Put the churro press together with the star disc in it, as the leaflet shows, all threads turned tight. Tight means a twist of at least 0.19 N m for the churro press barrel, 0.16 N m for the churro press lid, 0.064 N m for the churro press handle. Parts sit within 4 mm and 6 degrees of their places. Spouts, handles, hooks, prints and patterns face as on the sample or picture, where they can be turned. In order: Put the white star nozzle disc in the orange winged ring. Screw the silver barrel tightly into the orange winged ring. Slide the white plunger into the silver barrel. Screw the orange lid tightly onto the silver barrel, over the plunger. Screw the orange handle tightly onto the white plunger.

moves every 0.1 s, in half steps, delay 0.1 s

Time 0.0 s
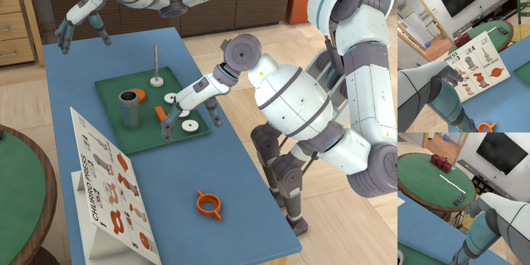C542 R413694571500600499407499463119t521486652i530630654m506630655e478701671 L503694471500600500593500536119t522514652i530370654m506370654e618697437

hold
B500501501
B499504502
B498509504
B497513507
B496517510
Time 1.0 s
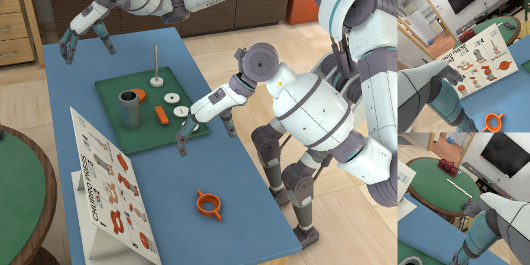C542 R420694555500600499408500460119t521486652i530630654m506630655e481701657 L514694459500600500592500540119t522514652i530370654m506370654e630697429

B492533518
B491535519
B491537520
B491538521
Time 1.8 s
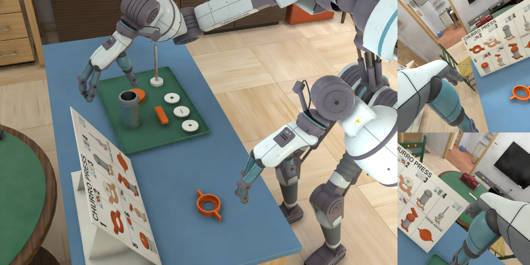C542 R446694508500600499414500450119t521486652i530630654m506630655e494701616 L550694423500600500587500550119t522514652i530370654m506370654e668697407

B491536520
B491534519
B492532517
B493529516
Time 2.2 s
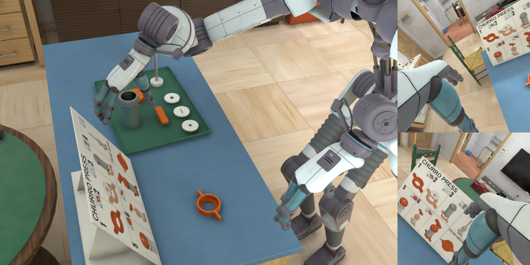C542 R461694485500600499417500444119t521486652i530630654m506630655e503701596 L570694407500600500584500555119t522514652i530370654m506370654e689697398

B494526514
B495523513
B495520511
B496515509
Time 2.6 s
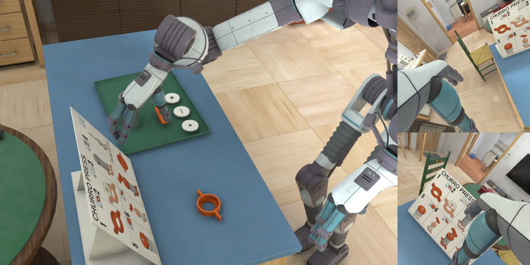C542 R473694469500600499419499441119t521486652i530630654m506630655e510701582 L585694395500600500581500558119t522514652i530370654m506370654e705697392

B497511506
B499507503
hold
hold
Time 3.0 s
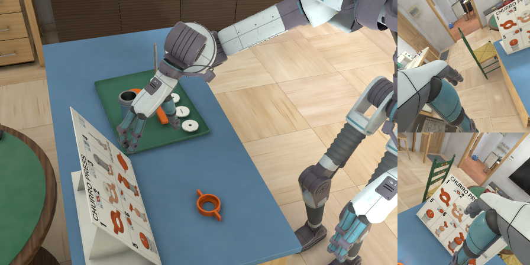C542 R479694462500600499421499439119t521486652i530630654m506630655e513701575 L592694390499600500580500560119t522514652i530370654m506370654e712697389

hold
hold
hold
hold
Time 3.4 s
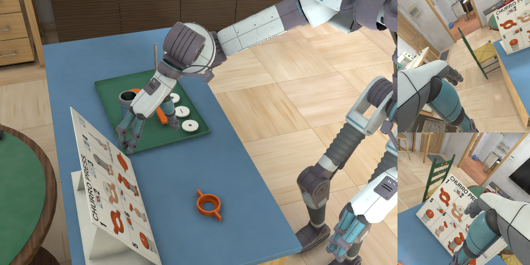C542 R478694462500600499420499439119t521486652i530630654m506630655e513701576 L592694391500600500580500560119t522514652i530370654m506370654e711697389

hold
hold
hold
Li499500500m500502500
Li497500500m500524498
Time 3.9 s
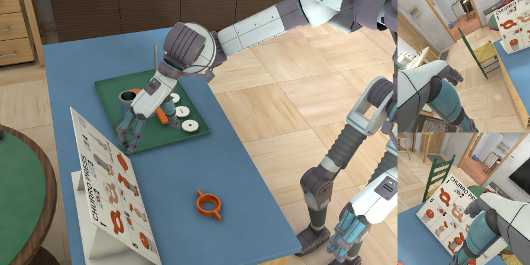C542 R478694462500600499420499439119t521486652i530630654m506630655e513701575 L592694391500600500580500560119t522514652i530370654m506370654e712697389

Li495500500m500553482
Li493500499m502567454
Lm503549449
Lm502522463
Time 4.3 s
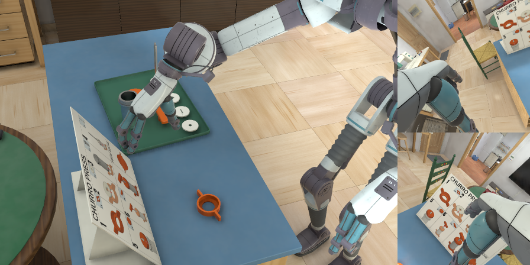C542 R478694462500600499420499439119t521486652i530630654m506630655e513701575 L592694391500600500580500560095t522514652i525372654m506424635e712697389

hold
Lm500502492
Lm500500494
hold
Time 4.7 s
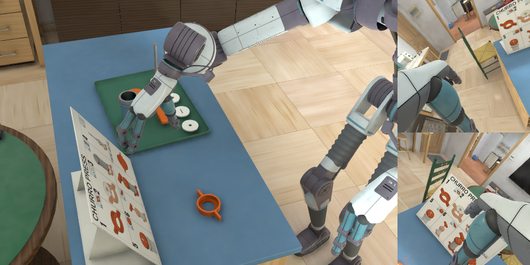C542 R478694462500600499420499439119t521486652i530630654m506630655e513701575 L592694391500600500580500560083t522514652i522374654m508446598e712697389

Ri501500500m501500500
Ri503500500m502500500
Rm503500500
Ri503501500
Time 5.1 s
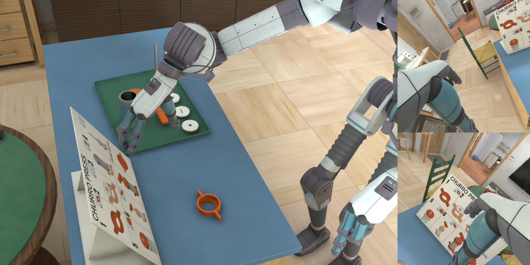C542 R478694462500600499420499439119t521486652i532629654m507630655e513701575 L592694391500600500580500560083t522514652i522374654m508446593e712697389

hold
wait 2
R499502503i500497501 L498502501i500501500
R499508519500498500500t500503501i500494501m500496500 L487512510504500502500t500497501i500504501
R502516538t500507501i500491501m500493500 L473524521509500507500t500493501i500507500
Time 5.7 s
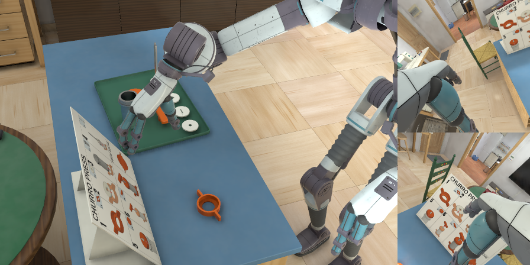C542 R478694462500600499420499439119t521486652i534630654m509630655e513701576 L592694391500600500580500560083t522514652i522376654m508446593e711697389

R502524566500496500500t500510501i500490500m500490500 L456540535512498509500t500490501i499506499
R501532585500494500500t500511501i500490500m500489500 L444552547514498512500t499489501i499507499
R500538599500492500500t500510500i500490500m500489500 L436562554518498515500t500490500i500507499
R502540603500492500500t500510500i500496500m500489500 L433564556519500517500t500490500i500509500
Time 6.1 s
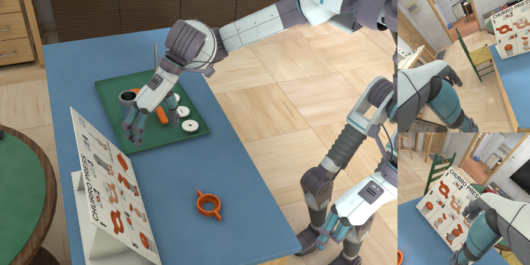C542 R479699475500600499422499437101t522497653i534617655m509620654e516704590 L583702398493599509579500561067t521503653i521386655m508446593e706706393

R502540603500492500500t500503500i500496500m500495500 L430566555519500517500t500489500i500510500
R502542603499492498500t500504500i500497500m500496500 L430566555519498517500t500489500i500511500
R501542604499492498500t500505500 L431568557519498517500t500489500i500511500
R501540604500492500500t499500500i500499500 L431566557519498517500t500490500i500511500
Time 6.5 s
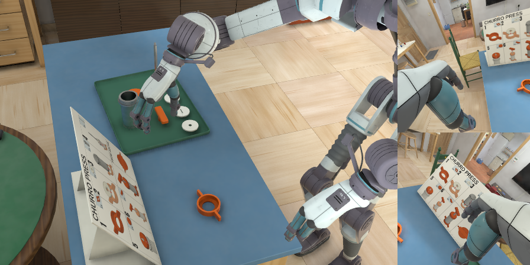C542 R479708497499600499426498432086t522504653i534610655m509611654e523704616 L568715410482596523579500561049t521491653i521398655m508446593e699721403

R503540600502492499500t499500500 L435564555518498515500t500490500i500505500
R503538596502492499500t500499500 L437562551518498515500t500491500i500505500
R502536590500494500500 L442560548516498516500t500497499i500507499m500500499
R502534582500494500500 L446554543515498514500t500502500i500501500m501500500
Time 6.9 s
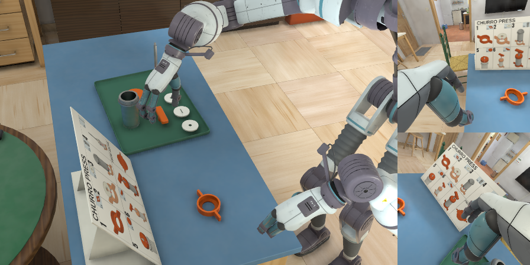C542 R480717518499600499431499428082t521506654i534609655m509609654e534697641 L554729423472589536578499562032t521478653i522407655m508446593e693734415

R502532575500494500500e536418588 L450550541514498512500t499500500i500501500
R501528569500494500500e534426573 L454546536512498512500t500499500i500501500
R501524562e543478549 L460544535511498510500t501487498i502513498m500500498
R502526559499496498500e557536529 L462542534511498510500t500498500i500501500m499500500
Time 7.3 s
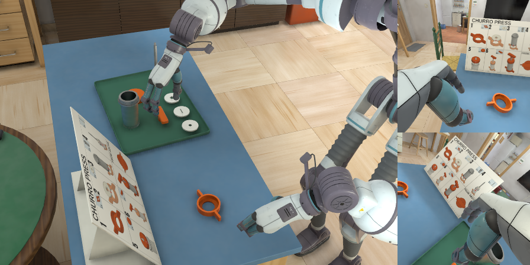C542 R481723534498600499434498425082t521506653i534609655m509609654e543682660 L542739432464582545578500563030t521478653i522410655m509446593e689742426

R502532571499494498500e578580519 L454546536513498511500t500499500i500497500
R503540591502492499500e594580521 L449552544514498512500i499493501
R502546603502492499500e596554529 L456548540512498512500
R503546605503492501500 L469536530508500509500
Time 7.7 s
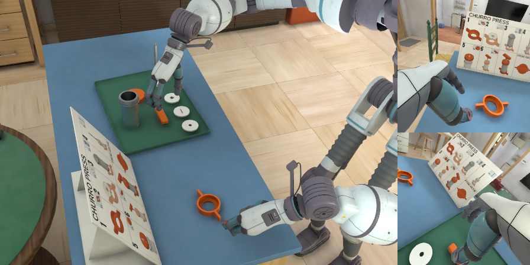C542 R481730550499600498437498422082t521506653i534609655m509609654e559695666 L533749440458574553577499563025t521474653i522411654m508446593e685748437

R504548602503492501500 L484522516506500506500
R502546598500492500500
R502546594500492500500
R502546587502494499500
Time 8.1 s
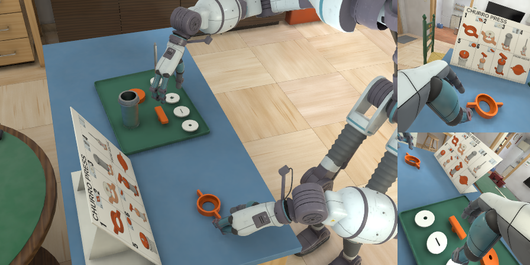C542 R482740572498600498442497419082t521506653i534609655m509609654e578700672 L528753445454569556577500563026t521474653i522410655m508446593e684750442

R502540566502494499500
R501530541
R500518521
hold
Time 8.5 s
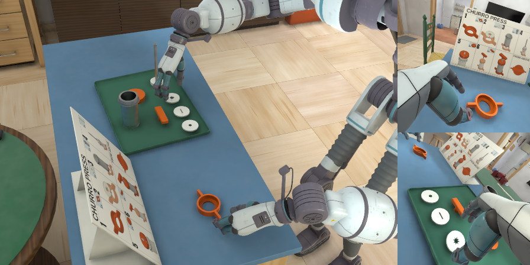C542 R483748586499600497446497416082t521506653i534609655m509609654e587702674 L528753445454569556577500563026t521474653i522410655m508446593e684750442

hold
R500512500m500499500
R498526501501500502500t500503500i500496500m500496500
R497536499t500504500m500495500
